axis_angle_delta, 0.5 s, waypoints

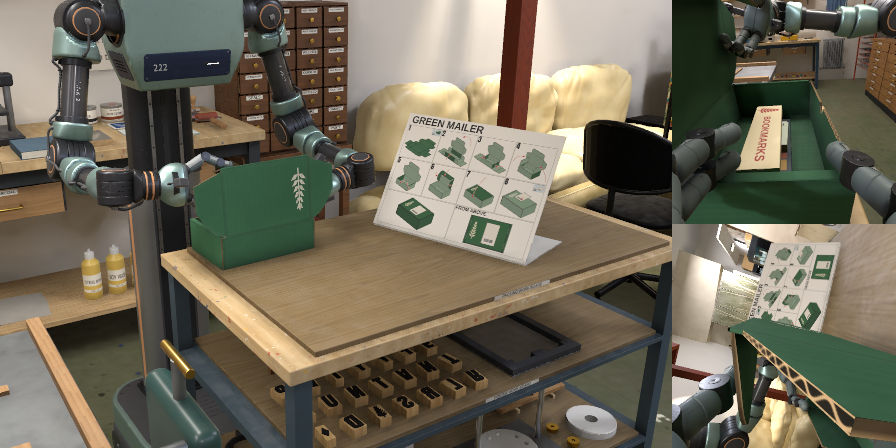R 471 -79 195, 16 98 -8, 35 -13 -93, 51, tips 0 -38 146, 12 29 146, -12 32 147. L 401 107 99, 3 -98 -19, -99 -1 -11, 64, tips 0 41 145, 12 -40 147, -12 -41 147. Base. Camera 1845 -741 636, -78 53 -33, 57 82 0

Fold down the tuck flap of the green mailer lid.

right position: 0.3 0.0 -1.2; rotation: 0.01 0.99 0.15 1.0; gripper: 2.0; thumb: 0.0 2.1 -0.5; index: 0.0 -1.4 -0.3; middle: 0.0 -1.5 -0.4
left position: -0.1 0.3 -1.3; rotation: 0.90 -0.19 0.39 1.1; gripper: 7.0; thumb: 0.0 0.6 0.0; index: 0.0 0.0 0.0; middle: 0.0 0.1 0.0
base: 0.0 0.0 0.0
